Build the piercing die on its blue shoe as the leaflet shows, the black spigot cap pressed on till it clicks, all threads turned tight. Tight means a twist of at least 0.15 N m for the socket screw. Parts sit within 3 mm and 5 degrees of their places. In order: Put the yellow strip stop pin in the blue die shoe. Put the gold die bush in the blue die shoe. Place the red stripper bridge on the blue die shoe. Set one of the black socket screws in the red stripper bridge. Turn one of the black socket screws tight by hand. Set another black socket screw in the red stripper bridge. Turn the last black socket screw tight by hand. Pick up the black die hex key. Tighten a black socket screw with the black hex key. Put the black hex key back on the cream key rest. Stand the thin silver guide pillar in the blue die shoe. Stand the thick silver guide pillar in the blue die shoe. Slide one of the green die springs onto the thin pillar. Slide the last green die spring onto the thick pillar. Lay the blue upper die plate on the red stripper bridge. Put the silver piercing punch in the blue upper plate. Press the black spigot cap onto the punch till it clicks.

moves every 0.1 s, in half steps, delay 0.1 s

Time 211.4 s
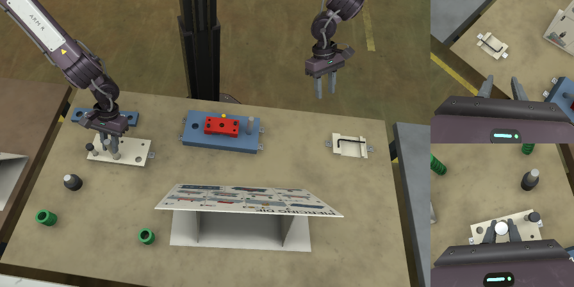C562 R415705353487590458404500529023e374590410 L588689397522586455410500455040e621588475

R505456503498494501500 L501498504
R520452509498482501500
R537448517499472498500
R561456528499468498500
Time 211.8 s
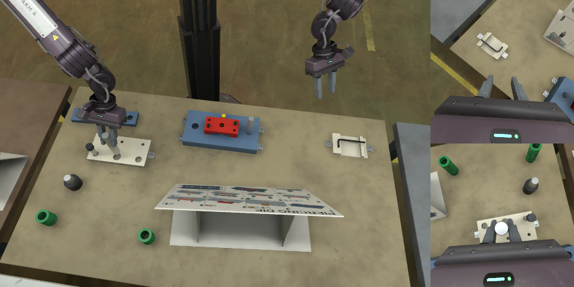C562 R418695354491590457402500520023e371587416 L588689397522586455410500455040e621588475

R583468538498468501500
R595476541498470501500
R597482542500474500500
R598488544500476500500
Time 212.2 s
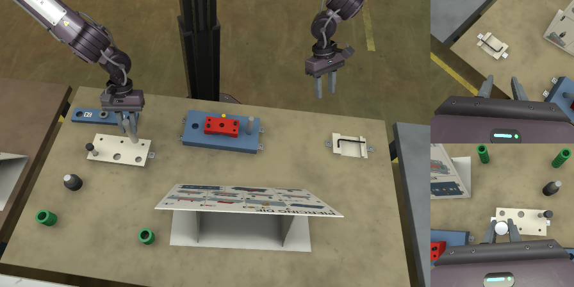C562 R436689362501590456400500496023e371587416 L588689397522586455410500455040e621588475

R596490545500476500500
R595492547502476499500
R596494545502476499500
R596500545499474498500e569518423
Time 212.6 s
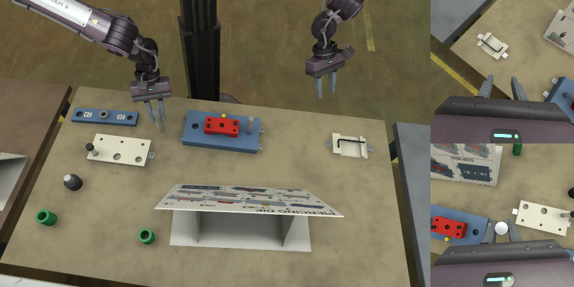C562 R457687371509590457402500478023e378590403 L588689397522586455410500455040e621588475

R594504545499472498500e574520429
R584514540500470500500e567524446 Le499496493
R569524534500468500500e552520465
R543534524500472500500
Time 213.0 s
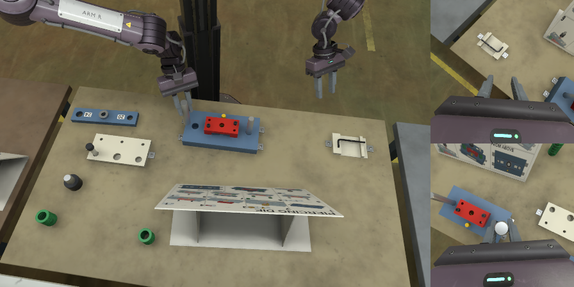C562 R477690380519590460410500457023e393595388 L588689397522586455410500455040e621588475

R516536513500478500500
R501522504499488498500
hold
R496498501
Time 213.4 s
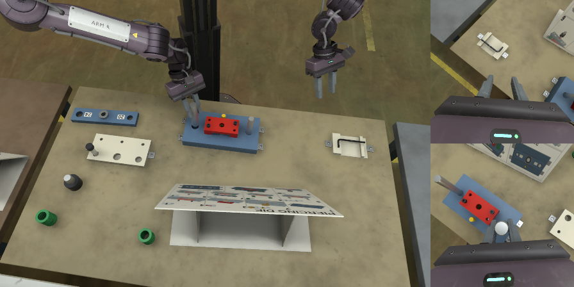C562 R482697382524590463416500446023e397598386 L588689397522586455410500455040e621587475

hold
hold
hold
hold
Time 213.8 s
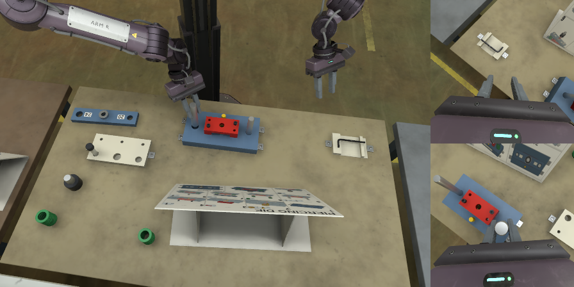C562 R482697382524590463416500446023e397598386 L588689397522586455410500455040e621587475

R496498501
hold
hold
hold
R498504501
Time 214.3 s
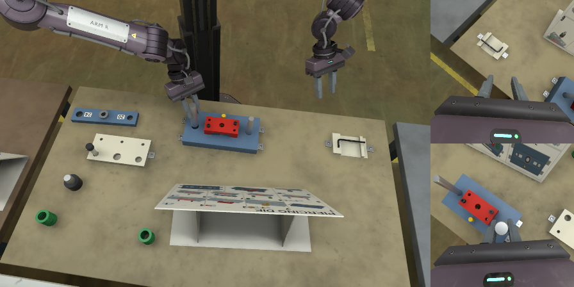C562 R481697382524590463416500446023e397598387 L588689397522586455410500455040e621587475

R497512503
R498514504
R498512504
R498516504
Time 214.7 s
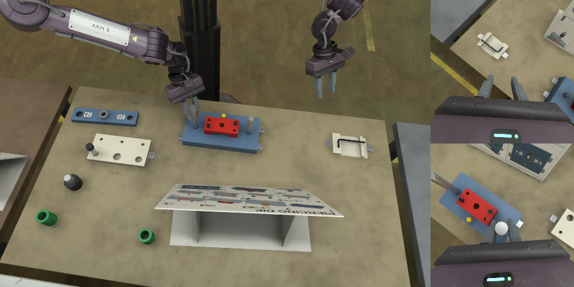C562 R481700382524590463416500446023e397599386 L588689397522586455410500455040e621587475

R498520501
R497524500
R497524500
R498514501
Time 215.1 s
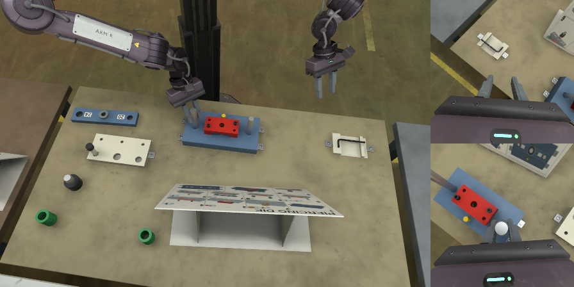C562 R481705382524590463416500446023e399601386 L588689397522586455410500455040e621587475

hold
hold
R497502500500500500527
hold
hold
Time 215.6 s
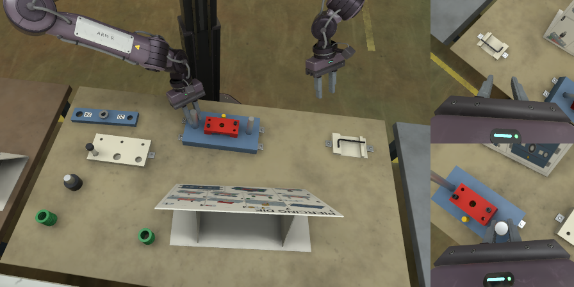C562 R481706382524590463416500446023e399602386 L588689397522586455410500455040e621587475

hold
hold
hold
R498498504
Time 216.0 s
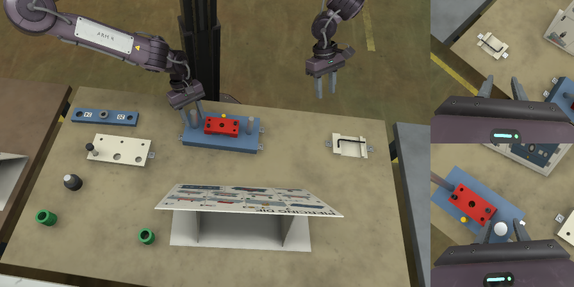C562 R481707382524590463416500446050e399602386 L588689397522586455410500455040e621587475

hold
hold
hold
hold
R493476511
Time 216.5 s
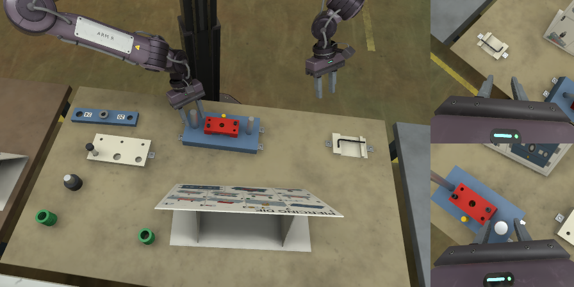C562 R481706382524590463416500446050e399602386 L588689397522586455410500455040e621587475

R485452520
R479438522500502500500
R474434516499506498520
R461434488497508500500
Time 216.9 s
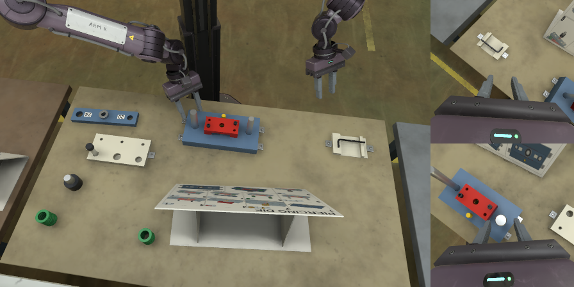C562 R479698385524590463416500446050e394598389 L588689397522586455410500455040e621587475

R447440458497510500500
R443452433499512498500
R443466420499510498500
R446480412497508500500
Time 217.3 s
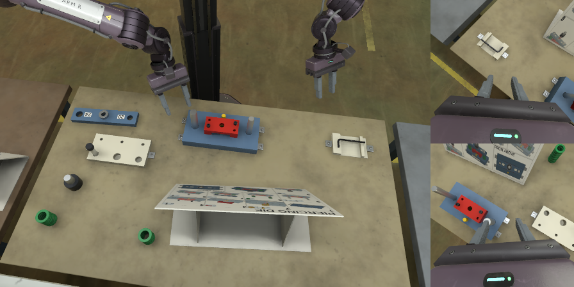C562 R469685377522589460412500453066e382591399 L588689397522586455410500455040e621587475

R451490408497508500500
R457498406497508500500
R461506405497506500500e505492491
R466510404499506498500e515494480
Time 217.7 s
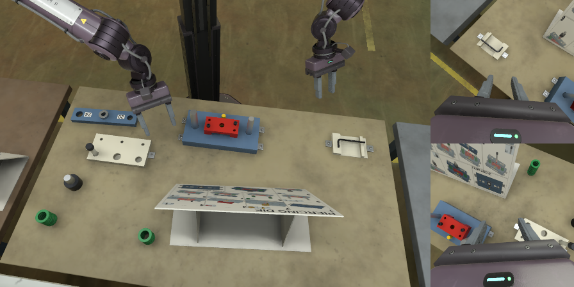C562 R458682357520588457409500458070e377588405 L588689397522586455410500455040e621587475

R469514402499508498500e523500471
R471518405497506500500e526502466
R476520404497506500500
R478524404497508500500
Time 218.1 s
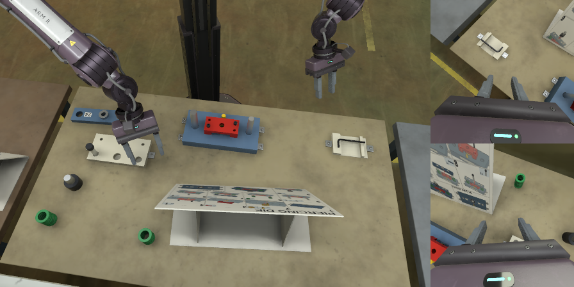C562 R451686334518588455407500462070e381587400 L588689397522586455410500455040e621588475

R484528405497508500500
R490530405497508500500
R495532406496508498500
R501538409496510498500
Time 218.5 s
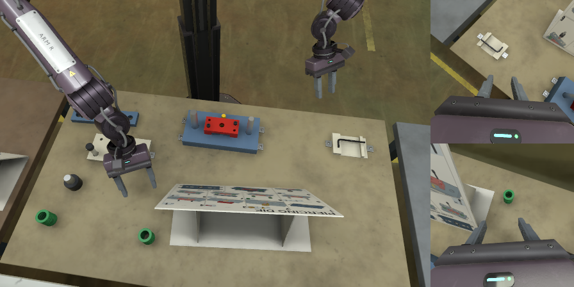C562 R447692312516587453405500468070e390590390 L588689397522586455410500455040e621588475

R504542417497510500500
R508542440496510501500
R508538465494510499500
R504522486
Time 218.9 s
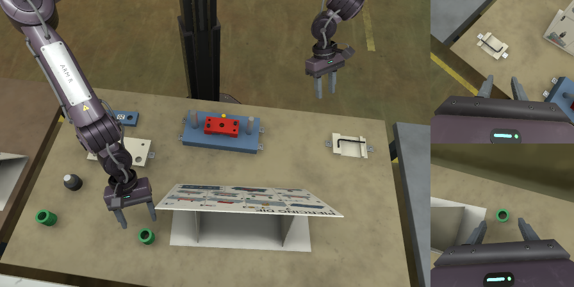C562 R448702294513586450403500475070e405598381 L588689397522586455410500455040e621588475

hold
R498496504500502500500
hold
hold
